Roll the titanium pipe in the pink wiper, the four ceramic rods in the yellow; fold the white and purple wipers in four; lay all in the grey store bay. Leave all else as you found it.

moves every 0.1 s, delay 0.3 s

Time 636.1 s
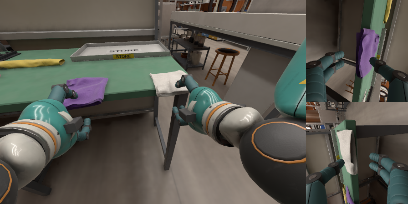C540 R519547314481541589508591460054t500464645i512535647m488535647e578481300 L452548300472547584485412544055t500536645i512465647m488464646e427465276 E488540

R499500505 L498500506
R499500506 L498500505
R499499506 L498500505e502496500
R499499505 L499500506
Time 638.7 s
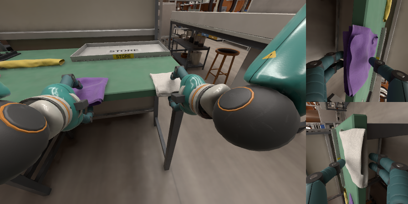C540 R517547325481541589508591460047t500468645i512531647m488532647e578475301 L449548311472547584485412544047t500532645i512468647m488468646e425460276 E488540

R500498499t500505500i500494500m500495500 L500497499t500496500i500505500m500504500
R500498498t500505500i500495500m500495500 L500498499t500496500i500505500m500504500
R501497498t500505500i500495500m500495500 L500497499t500496500i500505500m500504500
Rt500505500i500494500m500495500 L500497498t500496500i500505500m500504500
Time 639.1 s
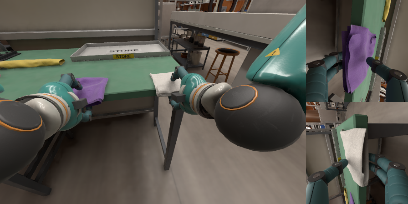C540 R517546324481541589508591460037t500473645i512527647m488527647e578475301 L449546311472547584485412544039t500528645i512473647m488472646e425459276 E488540

R500498499t500505500i500495500m500495500 L501497498t500496500i500505500m500504500
R500498498t500505500i500494500m500495500 L501498498t500496500i500505500m500504500
R500498499t500505500i500494500m500495500 L501497499t500496500i500505500m500504500
R500498499t500505500i500494500m500495500 L500497499t500496500i500505500m500504500
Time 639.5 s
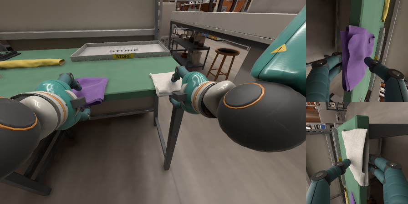C540 R517545324481541589508591460026t500479645i512521647m488521647e579474301 L449545310472547584485412544029t500524645i512479647m488476646e424458276 E488540

R500498499t500505500i500494500m500494500 L500498499t500496500i500505500m500504500
R500499499t500505500i500494500m500494500 L500499499t500496500i500505500m500504500
R500499499t500505500i500494500m500494500 L501499498t500496500i500505500m500504500
R500500499t500505500i500494500m500494500 Lt500496500i500505500m500504500e504499501
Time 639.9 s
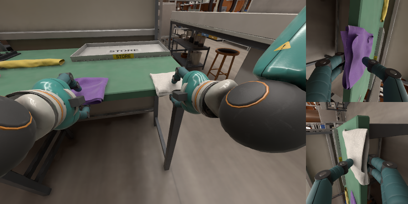C540 R517544323481541589508591460013t500484645i512514647m488516647e579474301 L450544309472547584485412544019t500519645i512484647m488481646e424458275 E488540

R501500499t500505500i500494500m500494500 Lt500496500i500505500m500504500
R501500499t500505500i500494500m500494500 L500501499t500496501i500505500m500504501
R500500499t500506499i500493499m500493499 Lt500496501i500505500m500504501
Rt500502499m500492499 L500500499t500495500i500506500m500505500
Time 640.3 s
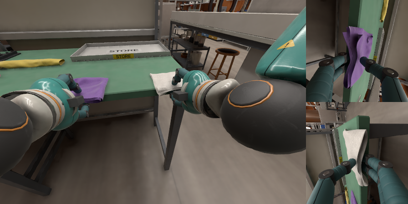C540 R517544323481541589508591460000t500490646i512507647m488509647e579474301 L450544309472547584485412544009t500514645i512490647m488486646e425457276 E488540

Rt500507497i500493497m500494497 Lt500494500i500506500m500506500
Rt500511495i500491496m500491496 Lt500493499m500506499
Rt500515494i500489495m500490495 Lt500498499m500506500
Rt500514494 Li500505498m500507499
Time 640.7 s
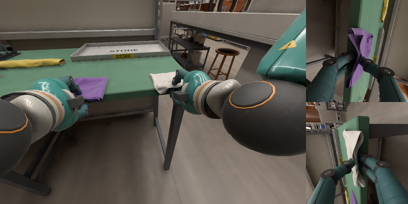C540 R518544322481541589508591460000t500490647i512506649m488507649e579474301 L450544308472547584485412544001t500510646i512494647m488489647e425457276 E488540

Lm500507499
Lt500493497i500506497m500503498
Lt500489496i500508496m500505497
Lt500486494i500510495m500507496
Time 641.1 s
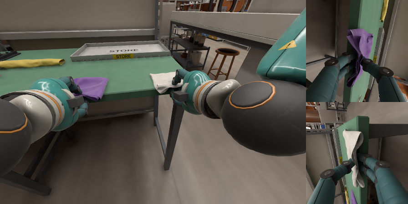C540 R518544322481541589508591460000t500489647i512505648m488507648e579474301 L450544308472547584485412544000t500511647i512495649m488493648e425457276 E488540

Lt500486494i500511495
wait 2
R500494501 L500494500
R500486502499500500500 L499487501499500500500
R499479503498500499500 L498480503
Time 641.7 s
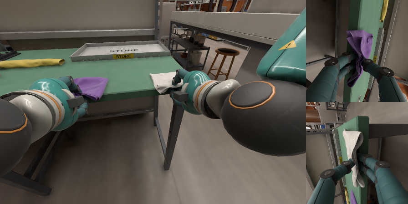C540 R518544322481541589508591460000t500489647i512505648m488507648e579474301 L450544308472547584485412544000t500511647i512495648m488494647e425457276 E488540

R499475504497500499500 L498475504498499499500e487478492
R499473506496500499500 L499473506e481479490
R498473508496500500500 L498474508498500499500
R498475510497500500500 L498475509497500499500
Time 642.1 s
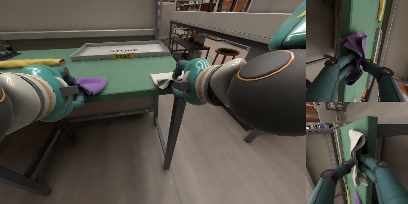C540 R517537323482543588509590458000t500489647i512505648m488507648e580469301 L449537309472548583485412545000t500510647i512495648m488494647e423452275 E488540

R498475511497500499500 L498475511497500500500
R498475512497500499500 L498475512498500500500
R498476514497500499500e506473495 L496476513498500499500e493475488
R498477515498500500500e506475494 L495476515e494476487
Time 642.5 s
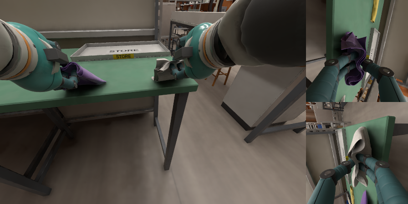C540 R517526327482548586509588453000t500490647i512505648m488507648e584458300 L449526313472551581483414549000t500510647i512495648m488494647e416442270 E488540

R499478516498500500500 L495477515499500499500e493479487
R499478517498500500500 L495478516499500500500
R500480519498500499500 L493481517498500500500
R500482521498500499500 L492482519
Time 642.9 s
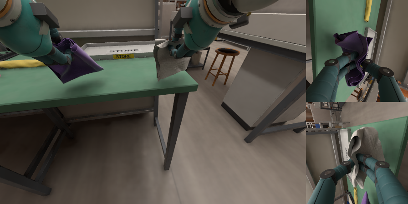C540 R516515333482551584510586450000t500490647i512505648m488507648e587447298 L447515319473554580483416551000t500510647i512495648m488494647e413432265 E488540

R500485523498500499500 L491484521499500499500e494490491
R499489524 L491488523e498493495
R500490525499500500500 L491490524e499496497
R500492526 L490492524e499499499
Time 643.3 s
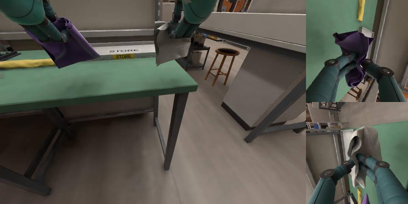C540 R516507341483554582511584447000t500490647i512505648m488507648e590439295 L444507326473555579482417552000t500510647i512495648m488494647e410425260 E488540

R500493526 L490493523e499500499
R500498520499500500500 L492498518
R500498514 L495498513
R501501507 L497501506
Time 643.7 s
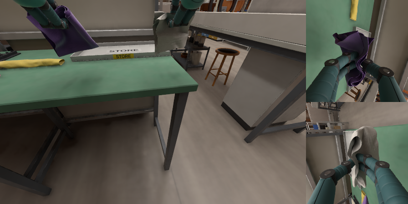C540 R515503352483555582511583446000t500490647i512505648m488507648e591436294 L440503337473556579482417553000t500510647i512495648m488494647e409423258 E488540

L499500502
hold
hold
hold
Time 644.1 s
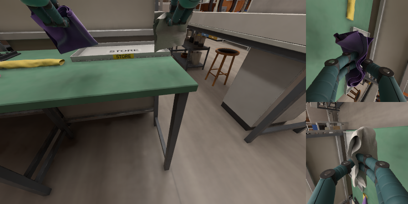C540 R515503358483556581511583445000t500490647i512505648m488507648e590437294 L438503341473556579482417553000t500510647i512495648m488494647e409424259 E488540

hold
hold
hold
E502498
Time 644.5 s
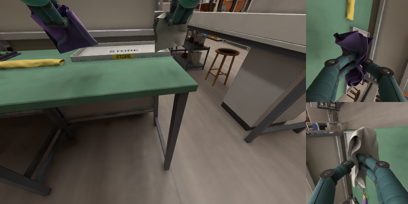C540 R515503358483556581511583445000t500490647i512505648m488507648e590437294 L438503342473556579482417553000t500510647i512495648m488494647e409424259 E488540

E513484
E531462
E545444
E543446
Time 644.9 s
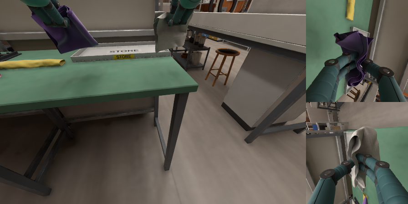C540 R516503358483556581511583445000t500490647i512505648m488507648e590437294 L438503342474556579482417553000t500510647i512495648m488494647e409424259 E489540

hold
hold
hold
hold
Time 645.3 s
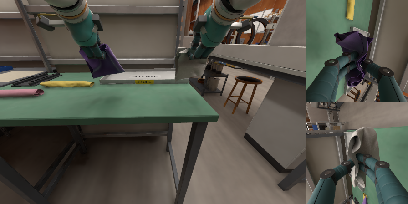C530 R537509352496556583503583444000t500490647i512505648m488507648e601443277 L458509348486556582490417555000t500510647i512495648m488494647e417431270 E499527

hold
hold
hold
hold
B502500500
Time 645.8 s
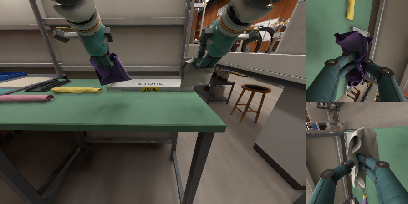C526 R540508350500556583500583444000t500490647i512505648m488507648e601442272 L461508350490556582493417555000t500510647i512495648m488494647e416429274 E500526

B510501500
B523502500
B536503500
B548504500
B556505499
B560505499
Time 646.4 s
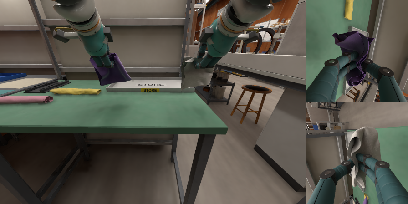C526 R540507351500555583500583445000t500490647i512505648m488507648e600442275 L460507351490555583493417555000t500510647i512495648m488494647e416430277 E500526

B561505500
B560505500
B556505500
B548504500
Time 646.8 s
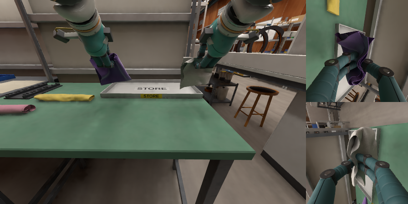C526 R540509352500556583500583444000t500490647i512505648m488507648e600442274 L460509352490556582493417555000t500510647i512495648m488494647e415430276 E500526

B537503500
R500498497 B525502499
B512501500
hold
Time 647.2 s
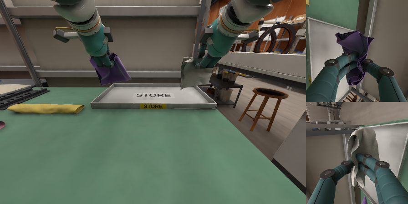C526 R538511356499556583500583444000t500490647i512505648m488507648e599444280 L458511356489556582492417556000t500510647i512495648m488494647e414431281 E500526

hold
hold
hold
hold
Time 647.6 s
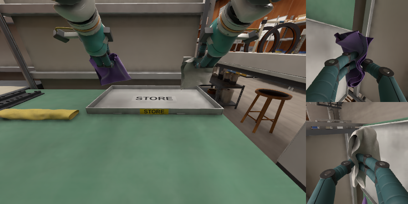C526 R541508349500556583499583444000t500490647i512505648m488507648e601442270 L462508349490556582493417556000t500510647i512495648m488494647e417430273 E500526

hold
hold
hold
hold
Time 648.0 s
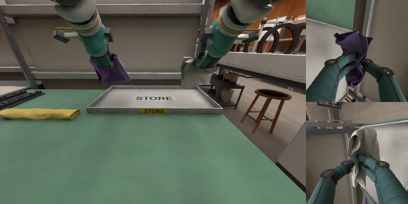C526 R541510351500556583500583444000t500490647i512505648m488507648e601444273 L461510351490556582493417555000t500510647i512495648m488494647e416432275 E500526

hold
hold
hold
hold
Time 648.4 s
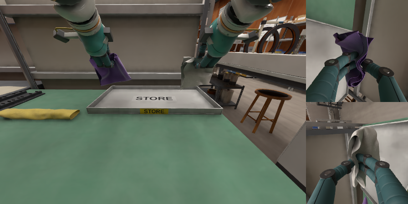C526 R541510351500556583500583444000t500490647i512505648m488507648e601444273 L461510351490556582493417555000t500510647i512495648m488494647e416432275 E500526

hold
hold
hold
hold
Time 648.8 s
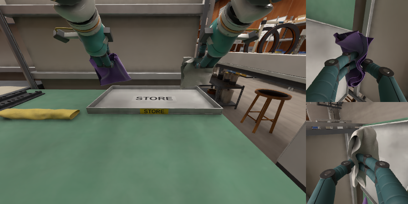C526 R541510351500556583500583444000t500490647i512505648m488507648e601444273 L461510351490556582493417555000t500510647i512495648m488494647e416432275 E500526

hold
hold
hold
hold
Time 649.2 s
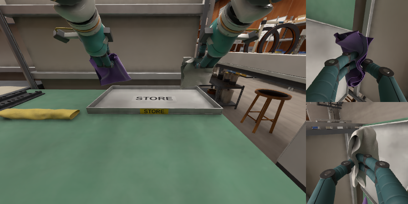C526 R541510351500556583500583444000t500490647i512505648m488507648e601444273 L461510351490556582493417555000t500510647i512495648m488494647e416432275 E500526

hold
hold
hold
R500500507 L500500507
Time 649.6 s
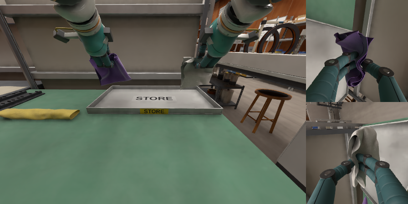C526 R541510351500556583500583444000t500490647i512505648m488507648e601444273 L461510351490556582493417555000t500510647i512495648m488494647e416432275 E500526

R501500515501500500500 L501500515501500500500
R502502523502500500500 L501502523502500500500
R501503528502500500500 L502503528502500500500e510509508
R501503530502500500500 L502504530502500500500e512510509
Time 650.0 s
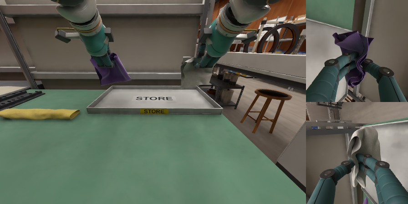C526 R541510353500556583500583444000t500490647i512505648m488507648e601444273 L461510353490555583493417555000t500510647i512495648m488494647e416432276 E500526

R502503530503500500500 L501504530503500501500e512512509
R502504530503500500500 L500506529503500501500e511515509
R500504530503499500500 L501506529503500500500e511516509
R500507530 L501509529e511518509
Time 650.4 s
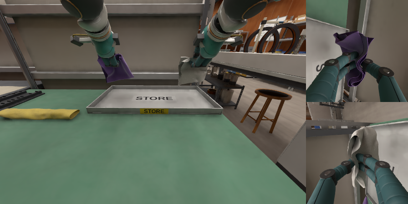C526 R541511365500553585500585447000t500490647i512505648m488507648e597447276 L462512365490553584493415553000t500510647i512495648m488494647e420436279 E500526

R501509530502500500500 L501511528502500500500e512520509
R500509529 L500511527503500500500e512520508
R500513526502500500500 L501515525
R500520520502500500500 L500521520502500500500
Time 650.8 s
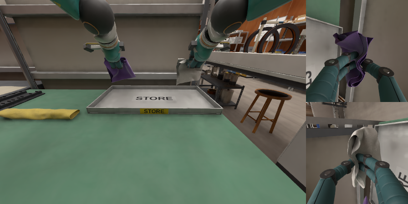C526 R542514378499550587500587450000t500490647i512505648m488507648e592452280 L462515378489550586494414550000t500510647i512495648m488494647e426443283 E500526

R500523514502500500500 L500523514
R500522507 L500521508
R500515503 L501514503
R500507500 L501507500
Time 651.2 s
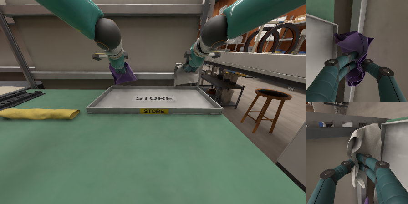C526 R542520389500548588500588452000t500490647i512505648m488507648e585460284 L462523388489548587494412547000t500510647i512496648m488494647e431453287 E500526

R500503499 L500503500
hold
hold
hold
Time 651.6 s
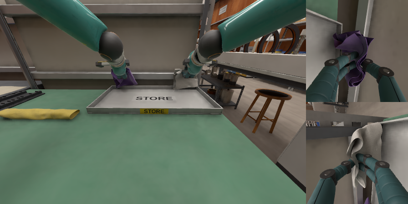C526 R542526390500547588500588453000t500490647i512505648m488507648e583466285 L462528389489547587494412547000t500510647i512496648m488494647e433460288 E500526

hold
hold
hold
hold
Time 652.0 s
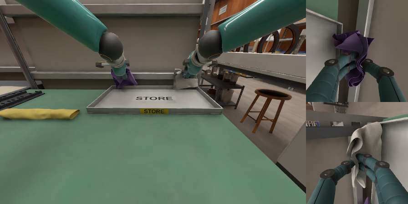C526 R542526390500547588500588453000t500490647i512505648m488507648e583466285 L462528390489547587494412547000t500510647i512496648m488494647e433460288 E500526

hold
hold
hold
hold
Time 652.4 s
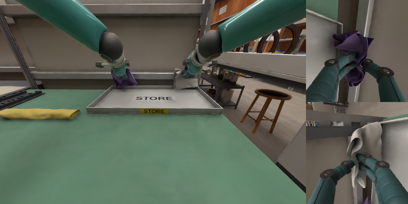C526 R542526390500547588500588453000t500490647i512505648m488507648e583466285 L462528390489547587494412547000t500510647i512496648m488494647e433460288 E500526

hold
R499503499 L500502498
R498506497499500500500 L500505496
R497509494 L500509494499500500500
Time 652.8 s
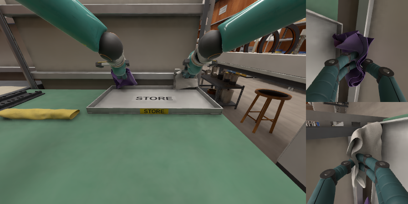C526 R542526390500547588500588453000t500490647i512505648m488507648e583466285 L462528390489547587494412547000t500510647i512496648m488494647e433460288 E500526

R498510492498500500500 L500509493498500500500e500499500
R498510490497500500500 L500510491497500500500e500498500
R498510490497500500500 L500509490497500500500e498498499
R498510490496500500500 L499509490496500499500e497498499
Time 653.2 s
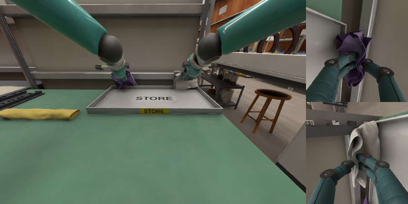C526 R541529388500548588500588452000t500490647i512505648m488507648e583467285 L462531388489548587494412548000t500510647i512496648m488494647e432461288 E500526

R498510490496500500500 L500509490496500499500
R499510490496500500500 L500508490496500500500
R500510490495500500500 L500509490495500500500
R500509490494500500500 L500508490495500499500
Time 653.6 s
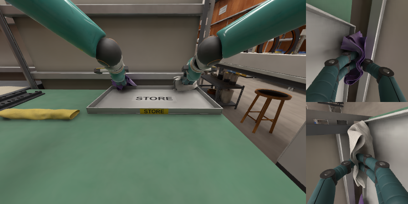C526 R540533384500553585500585447000t500490647i512505648m488507648e584467285 L462535383489553584493415552000t500510647i512496648m488494647e431460288 E500526

R500509490494500500500 L500508490494500499500
R500509490494500500500 L500508490493500499500
R500509490494500500500 L500508490493500499500
R500509490493500499500 L500508490493500499500
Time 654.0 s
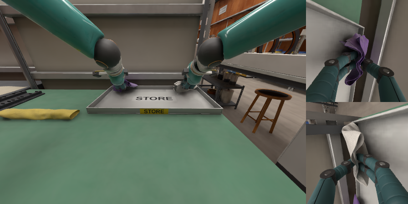C526 R540538379500559581500581441000t500490647i512505648m488507648e585466285 L462539379490559580493419558000t500510647i512496648m488494647e430459287 E500526

R500509490492500500500 L500509490493500499500e501495500
R499508490492500500500 L500508490493500499500e502494500
R500509490493500500500 L501507490492500499500
R499506492494500500500 L500504492494500500500
